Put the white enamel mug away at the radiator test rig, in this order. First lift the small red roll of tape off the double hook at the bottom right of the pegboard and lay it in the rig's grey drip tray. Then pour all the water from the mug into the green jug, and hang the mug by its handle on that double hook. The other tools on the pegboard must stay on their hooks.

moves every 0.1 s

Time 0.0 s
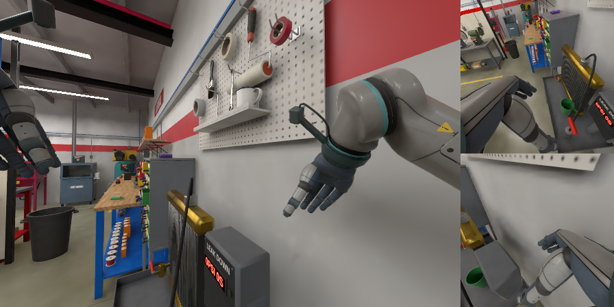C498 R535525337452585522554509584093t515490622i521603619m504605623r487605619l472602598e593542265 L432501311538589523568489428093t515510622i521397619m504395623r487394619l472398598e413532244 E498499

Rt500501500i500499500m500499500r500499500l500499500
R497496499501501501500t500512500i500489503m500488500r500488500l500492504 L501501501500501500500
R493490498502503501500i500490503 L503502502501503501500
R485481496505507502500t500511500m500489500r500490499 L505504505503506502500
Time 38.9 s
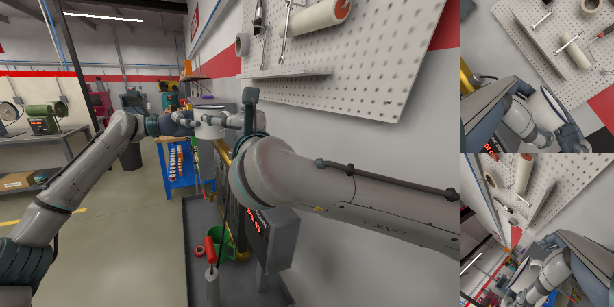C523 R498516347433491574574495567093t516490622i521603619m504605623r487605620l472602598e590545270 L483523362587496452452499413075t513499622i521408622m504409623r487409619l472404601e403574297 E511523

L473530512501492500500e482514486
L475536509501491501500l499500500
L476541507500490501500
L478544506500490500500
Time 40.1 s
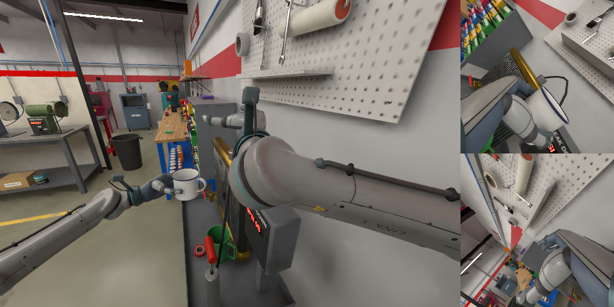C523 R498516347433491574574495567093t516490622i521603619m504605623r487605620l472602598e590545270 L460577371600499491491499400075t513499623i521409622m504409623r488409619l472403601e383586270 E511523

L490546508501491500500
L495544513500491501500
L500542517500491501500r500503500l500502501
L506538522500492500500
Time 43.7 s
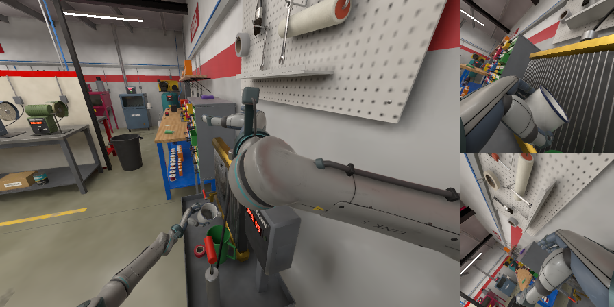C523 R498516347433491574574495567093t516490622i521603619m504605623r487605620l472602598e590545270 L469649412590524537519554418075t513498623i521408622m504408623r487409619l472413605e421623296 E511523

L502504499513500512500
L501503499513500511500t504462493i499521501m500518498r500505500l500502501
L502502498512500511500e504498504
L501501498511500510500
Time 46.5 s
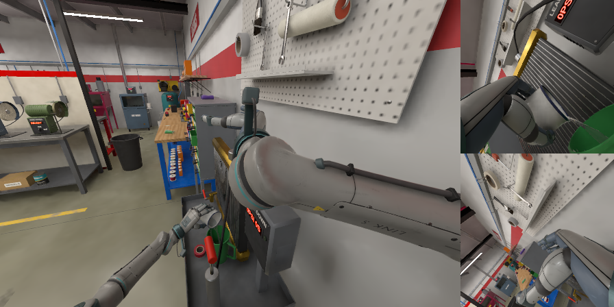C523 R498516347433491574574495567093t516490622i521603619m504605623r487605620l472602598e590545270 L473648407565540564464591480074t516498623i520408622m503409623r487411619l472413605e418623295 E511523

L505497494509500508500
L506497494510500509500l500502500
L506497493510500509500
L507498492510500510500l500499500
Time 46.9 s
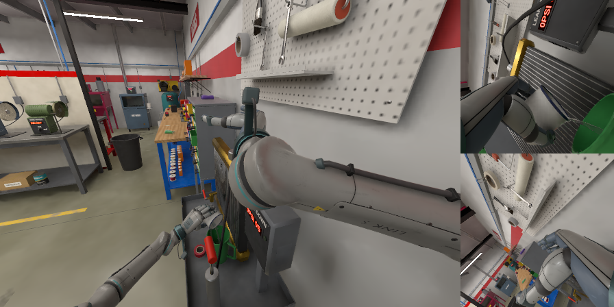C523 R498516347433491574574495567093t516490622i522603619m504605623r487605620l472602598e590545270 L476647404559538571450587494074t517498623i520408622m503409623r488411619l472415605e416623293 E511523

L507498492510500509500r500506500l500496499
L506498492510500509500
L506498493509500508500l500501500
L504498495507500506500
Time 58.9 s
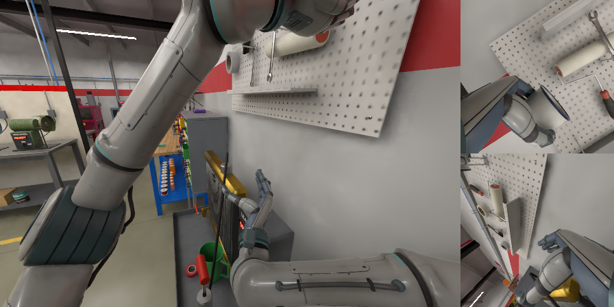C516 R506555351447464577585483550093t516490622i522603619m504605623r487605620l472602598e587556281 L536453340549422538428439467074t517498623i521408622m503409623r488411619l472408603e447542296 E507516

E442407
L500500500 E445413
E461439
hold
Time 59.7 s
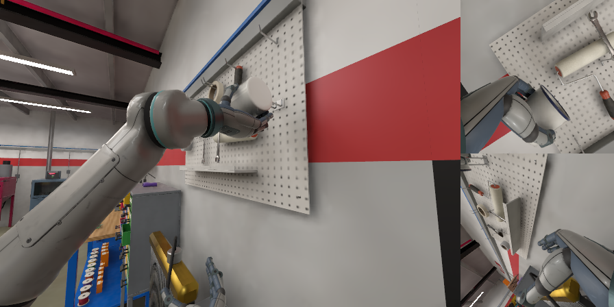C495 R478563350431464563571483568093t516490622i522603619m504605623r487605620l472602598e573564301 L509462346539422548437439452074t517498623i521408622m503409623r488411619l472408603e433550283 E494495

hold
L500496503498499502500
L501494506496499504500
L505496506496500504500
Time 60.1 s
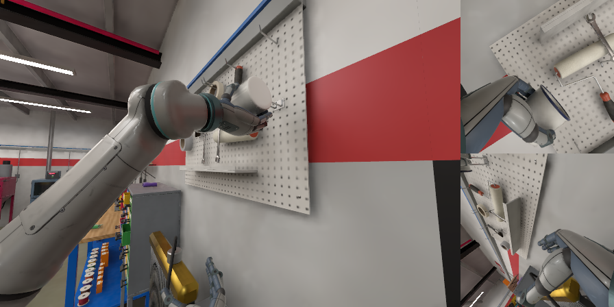C495 R478563350431464563571483568093t516490622i522603619m504605623r487605620l472602598e573564301 L510460348541425551440435453074t517498623i521408622m503409623r488411619l472408603e435548282 E494495

L509500507497500503500
L509503507498500502500
L507505506
L507507505500500499500
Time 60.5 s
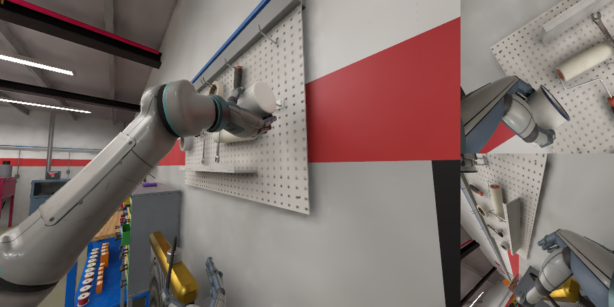C495 R477563350431464563571483568093t516490622i522603619m504605623r487605620l472602598e572564301 L513462351543427553441433455074t517498623i521408622m503409623r488411619l472408603e439546281 E494495

L507507505501500498500
L507507505502500498500
L507507505503500497500
L507507507505501496500
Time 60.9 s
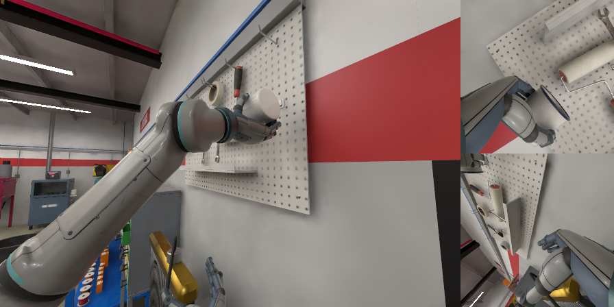C495 R477563350431464563571483568093t516490622i522603619m504605623r487605620l472602598e572564301 L516465353540424550439437453074t517498623i521408622m503409623r488411619l472408603e439549284 E494495

L507506508507501494500
L507505509509501493500
L508505508510502493500
L507505507510502494500
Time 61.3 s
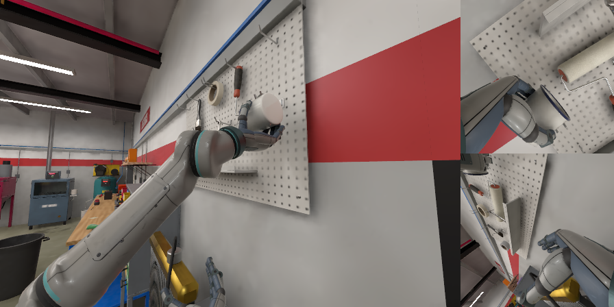C495 R478563350431464563571483568093t516490622i522603619m504605623r487605620l472602598e573564301 L519467357533414538432450447074t517498623i521408622m503409623r488411619l472408603e440556288 E494495

L506505507510502495500
L503503507511502498500e502510505
L501503508512502500500
L498503507511502501500
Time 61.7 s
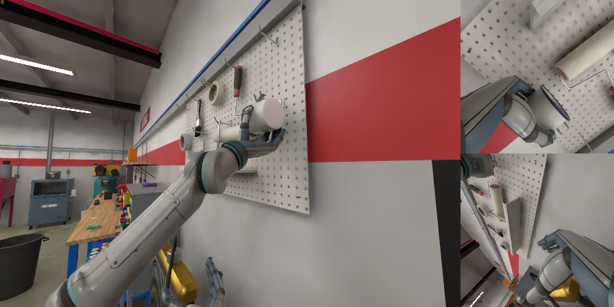C495 R477563350431464563571483568093t516490622i522603619m504605623r487605620l472602598e572564301 L520468359532408523429461441074t517498623i521408622m503409623r488411619l472408603e442560291 E494495

L498504507511502502500
L499502505509502502500
L500501505507501501500
L500500502505501500500
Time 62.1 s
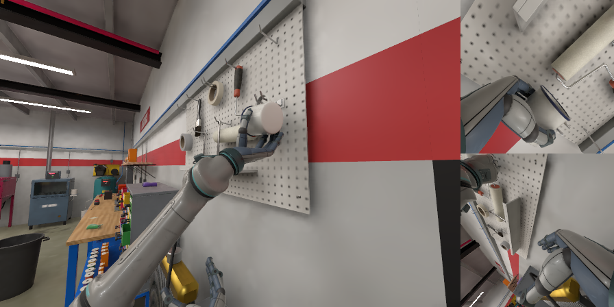C495 R477563350431464563571483568093t516490622i522603619m504605623r487605620l472602598e573564300 L520469361534407511428467439074t517498623i521408622m503409623r488411619l472408603e445565294 E494495

L500500500502500500500
hold
hold
hold
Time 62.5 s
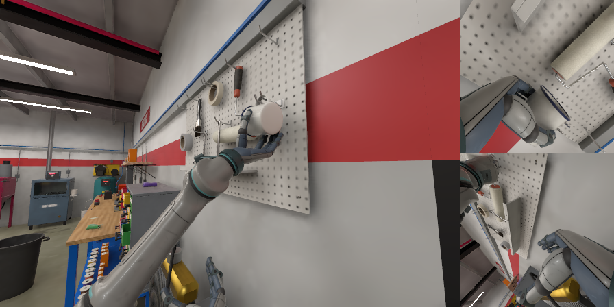C495 R477563350431464563571483568093t516490622i522603619m504605623r487605620l472602598e573564301 L520470361534407510429467438074t517498623i521408622m503409623r488411619l472408603e447567295 E494495

Lt499461492i501522501m500518498
L500500500t499476498i501513502m500511500r500504500
Lt500496500i500502500m500502500r500501500e497497499
Lt500502500i499498500m500498500r500498500l500499499
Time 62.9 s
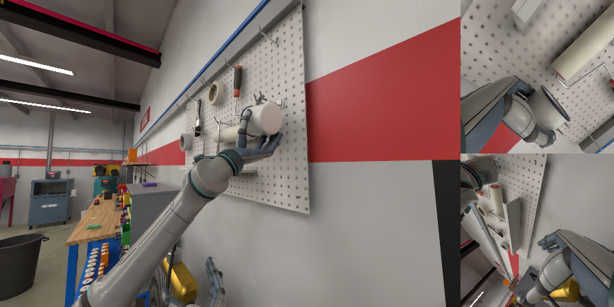C495 R477563350431464563571483568093t516490622i522603619m504605623r487605620l472602598e572564300 L520470361534407510429467438076t517499623i521407622m503409623r488411619l472408603e446566294 E494495

Lt500503500i499497499m500496500r500496500l500497499
Lt500506499i500492498m500492500r500492500l500494497
Lt499513499i501487496m501487500r500488501l499492496
Lt499509499i501491497m501490500r500492501
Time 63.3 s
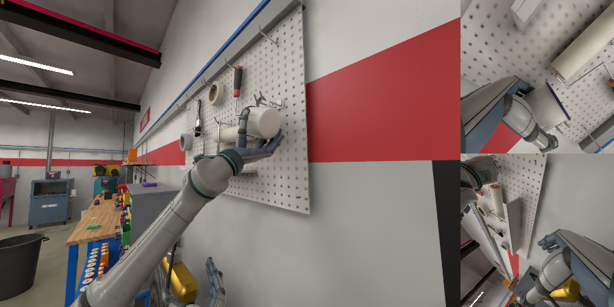C495 R478563350431464563571483568093t516490622i522603619m504605623r487605620l472602598e572564301 L520470361534407510429467438093t516510622i521396619m504397623r487399620l472401600e445566294 E494495

Lt499504500i500497499m501495500r500493500
L499501500t499499500
L498505499500500501500t499498500i500502501e491499499
L496510499e483500499
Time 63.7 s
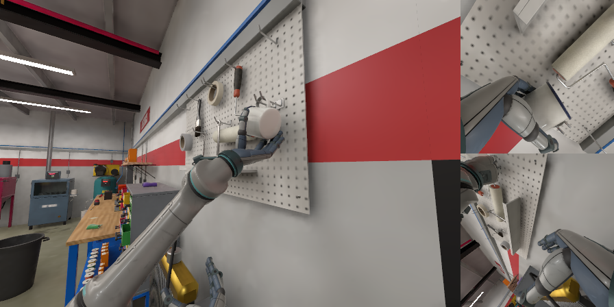C495 R477563350431464563571483568093t516490622i522603619m504605623r487605620l472602598e572564301 L519471361535407510429467438093t515510622i521396619m504395623r487394619l471399599e444566294 E494495

L492516498499500502500e475503498
L490521497498500503500
L488524496498500503500
L487524493498500503500
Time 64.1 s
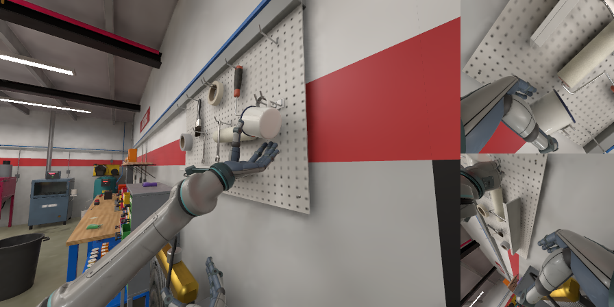C495 R477563350431464563571483568093t516490622i522603619m504605623r487605620l472602598e573564300 L515480360538408513430463439093t515510622i521397619m504395623r487394619l471399599e432567293 E494495

L484523489497500505500
L479520484495501507500
L474519479493500509500
L472518476493500511500
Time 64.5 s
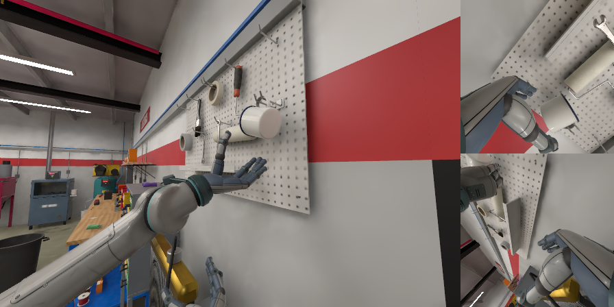C495 R477563350431464563571483568093t516490622i522603619m504605623r487605620l472602598e573564300 L505489353548415520435450443093t515510622i521397619m504395623r487394619l471399599e414564284 E494495

L471516476493500511500
L476514479494501510500
L483509485496500507500
L490506491497500504500
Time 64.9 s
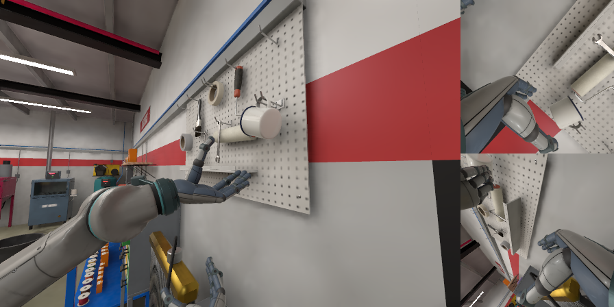C495 R478563350431464563571483568093t516490622i522603619m504605623r487605620l472602598e573564301 L496495345558423527442438447093t515510622i521397619m504395623r487394619l471399599e402567277 E494495

L496502496
hold
hold
hold
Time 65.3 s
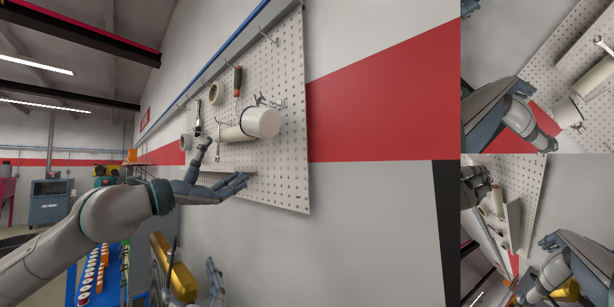C495 R477563350431464563571483568093t516490622i522603619m504605623r487605620l472602598e573564301 L496496344559424527442437448093t515510622i521397619m504395623r487394619l471399599e400567276 E494495

hold
hold
hold
hold
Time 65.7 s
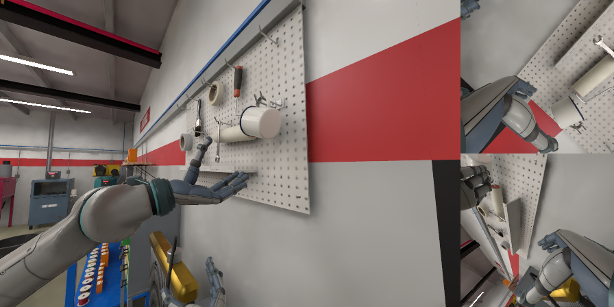C495 R477563350431464563571483568093t516490622i522603619m504605623r487605620l472602598e573564301 L496495344559424527442437448093t515510622i521397619m504395623r487394619l471399599e400567276 E494495

hold
hold
hold
hold
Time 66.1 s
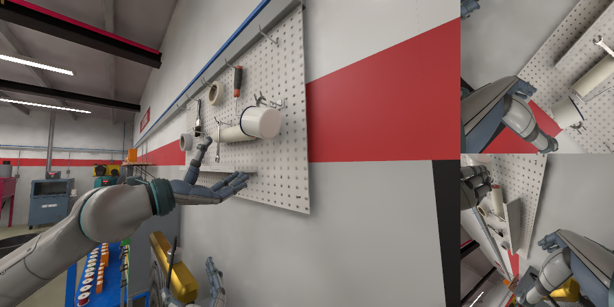C495 R477563350431464563571483568093t516490622i522603619m504605623r487605620l472602598e573564301 L496495344559424527442437448093t515510622i521397619m504395623r487394619l471399599e401567276 E494495

hold
hold
hold
hold
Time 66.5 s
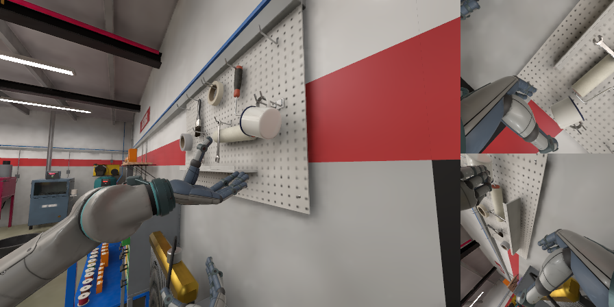C495 R477563350431464563571483568093t516490622i522603619m504605623r487605620l472602598e573564301 L496495344559424527442437448093t515510622i521397619m504395623r487394619l471399599e401567276 E494495

done
